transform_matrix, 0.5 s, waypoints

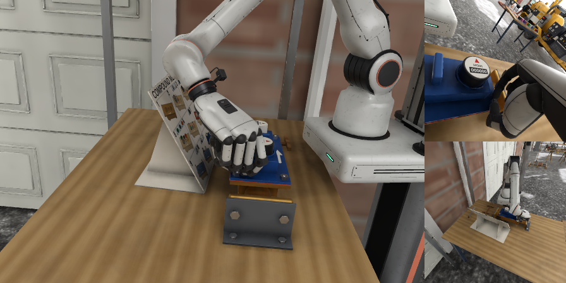R 459 208 110, -6 5 -100, -68 73 7, 0, tips 24 51 155, 29 82 157, 10 63 94, -14 60 84, -31 58 76. Base. Camera 629 937 516, -14 -91 -40, -99 12 6
matrix: -0.734 -0.676 -0.057 0.459 -0.679 0.733 0.049 0.208 0.008 0.075 -0.997 0.110; gripper: 0.000; thumb: 0.024 0.051 0.155; index: 0.029 0.082 0.157; middle: 0.010 0.063 0.094; ring: -0.014 0.060 0.084; little: -0.031 0.058 0.076
base: 0.000 0.000 0.000

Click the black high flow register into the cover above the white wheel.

matrix: -0.750 -0.659 -0.057 0.459 -0.661 0.748 0.053 0.208 0.008 0.077 -0.997 0.108; thumb: 0.030 0.075 0.141; index: 0.030 0.060 0.143; middle: 0.010 0.063 0.093; ring: -0.014 0.060 0.083; little: -0.030 0.058 0.075
